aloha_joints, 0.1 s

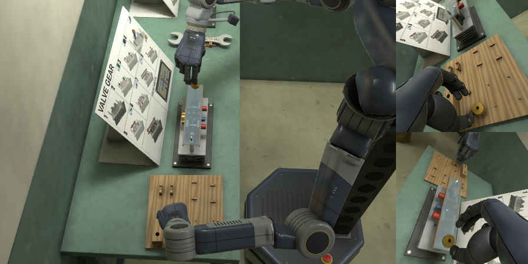R joints 42 60 -67 94 80 -81 -33, 477 -94 184, 0 0 -100, 26 97 0, 32, tips 15 24 124, 24 70 125, 6 70 125, -10 40 66, -21 39 59. L joints 59 51 -53 63 76 -95 -84, 489 355 77, 0 0 -100, -25 97 0, 31, tips 15 -24 125, 24 -70 125, 7 -70 126, -10 -40 66, -21 -39 60. Torso joints 666. Base. Camera 417 814 1217, 3 -56 -83, -100 -5 0
[1.032, 0.893, -0.921, 1.101, 1.326, -1.665, -1.470, 0.32, 0.015, -0.024, 0.125, 0.024, -0.070, 0.125, 0.007, -0.070, 0.126, -0.010, -0.040, 0.066, -0.021, -0.039, 0.060, 0.739, 1.051, -1.171, 1.641, 1.400, -1.409, -0.580, 0.33, 0.015, 0.024, 0.124, 0.024, 0.070, 0.125, 0.006, 0.070, 0.125, -0.010, 0.040, 0.066, -0.021, 0.039, 0.059, 0.666, 0.000, 0.000, 0.000]

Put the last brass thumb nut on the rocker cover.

[1.032, 0.885, -0.923, 1.095, 1.321, -1.658, -1.480, 0.33, 0.015, -0.024, 0.125, 0.024, -0.070, 0.125, 0.007, -0.070, 0.125, -0.010, -0.041, 0.065, -0.021, -0.039, 0.059, 0.741, 1.042, -1.177, 1.639, 1.393, -1.403, -0.586, 0.33, 0.015, 0.023, 0.125, 0.024, 0.070, 0.125, 0.006, 0.070, 0.125, -0.010, 0.040, 0.066, -0.021, 0.039, 0.059, 0.666, 0.000, 0.000, 0.000]
